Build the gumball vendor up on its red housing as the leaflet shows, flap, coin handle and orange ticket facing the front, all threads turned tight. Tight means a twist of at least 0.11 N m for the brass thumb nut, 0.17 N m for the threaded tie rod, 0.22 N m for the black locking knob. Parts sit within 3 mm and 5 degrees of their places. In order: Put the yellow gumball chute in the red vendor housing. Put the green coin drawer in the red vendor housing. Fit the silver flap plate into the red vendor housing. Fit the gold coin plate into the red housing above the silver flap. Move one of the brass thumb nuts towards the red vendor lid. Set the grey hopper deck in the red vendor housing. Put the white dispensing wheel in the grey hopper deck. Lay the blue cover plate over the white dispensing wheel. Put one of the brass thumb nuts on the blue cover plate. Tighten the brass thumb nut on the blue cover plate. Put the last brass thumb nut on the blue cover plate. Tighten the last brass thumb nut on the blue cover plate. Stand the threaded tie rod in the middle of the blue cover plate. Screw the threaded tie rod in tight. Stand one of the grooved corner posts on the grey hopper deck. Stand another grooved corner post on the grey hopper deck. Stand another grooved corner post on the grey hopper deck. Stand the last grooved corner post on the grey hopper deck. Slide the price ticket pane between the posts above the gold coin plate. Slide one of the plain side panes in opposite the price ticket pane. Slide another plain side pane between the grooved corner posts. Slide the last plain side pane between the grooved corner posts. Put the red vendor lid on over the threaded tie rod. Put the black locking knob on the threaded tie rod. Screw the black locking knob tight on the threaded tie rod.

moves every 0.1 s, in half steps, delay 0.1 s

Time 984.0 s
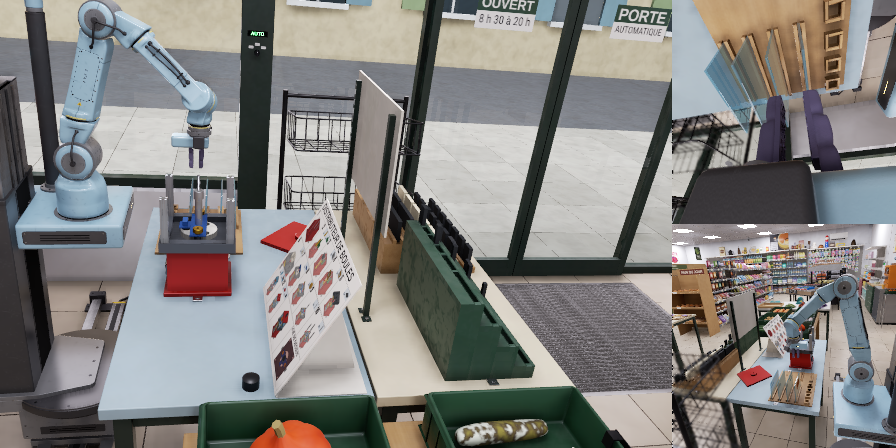C525 R410663668498600499401498483015e348561667

R467558563
R482564540
R492556518
R497540505
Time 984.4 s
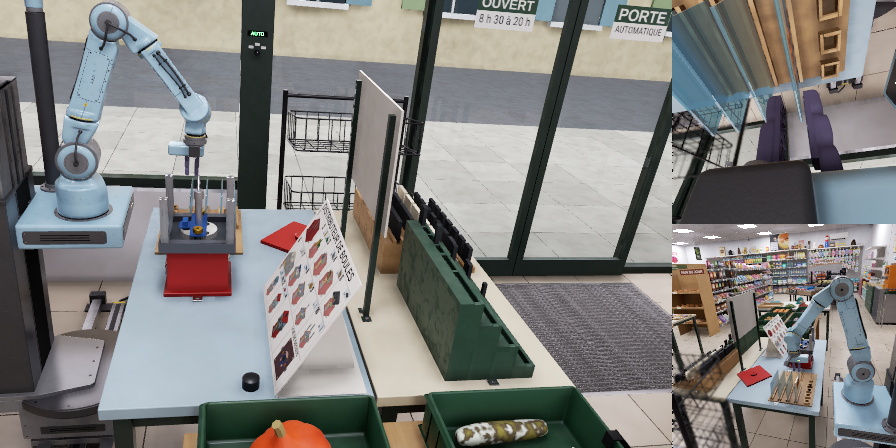C525 R405676680498600499402497483015e355563671

R500520500
hold
hold
hold
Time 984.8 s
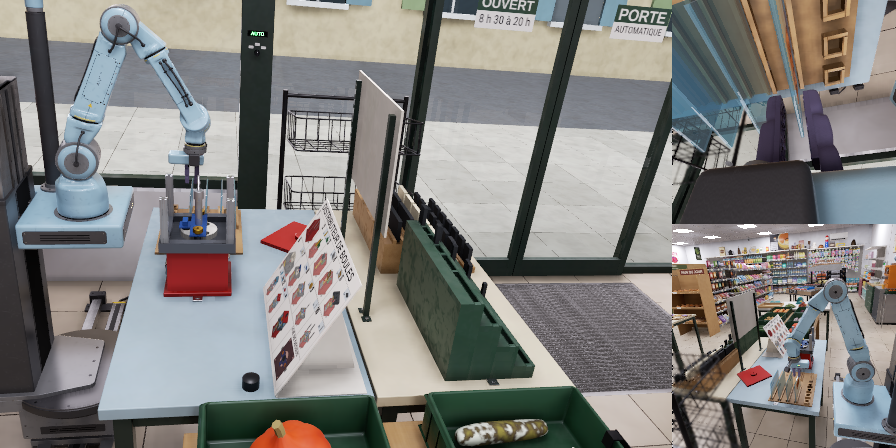C525 R404680681498600499402498483015e357564672

hold
hold
R497512500
R496526501498500501500
R497536500
